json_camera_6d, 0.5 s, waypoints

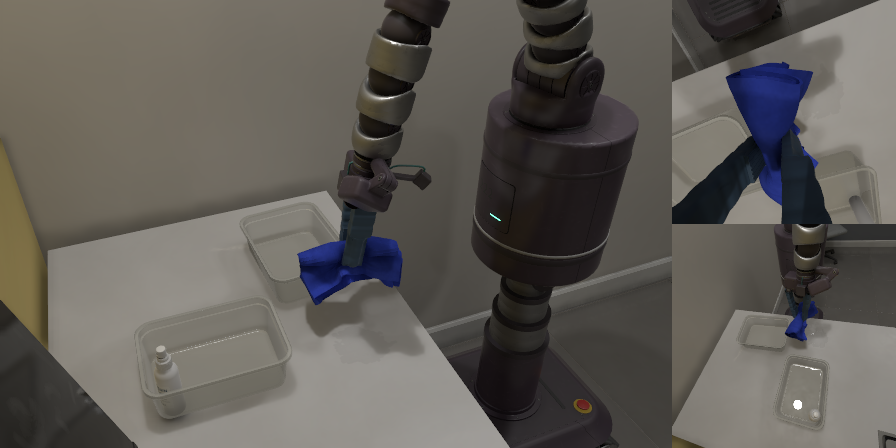R 29 61 1131, -15 83 53, 19 55 -81, 20. Camera 835, -2 -82 -57
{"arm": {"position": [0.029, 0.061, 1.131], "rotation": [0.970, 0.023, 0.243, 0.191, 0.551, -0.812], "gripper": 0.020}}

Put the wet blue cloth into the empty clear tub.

{"arm": {"position": [-0.006, 0.016, 1.147], "rotation": [0.973, 0.225, -0.053, -0.175, 0.566, -0.806], "gripper": 0.000}}
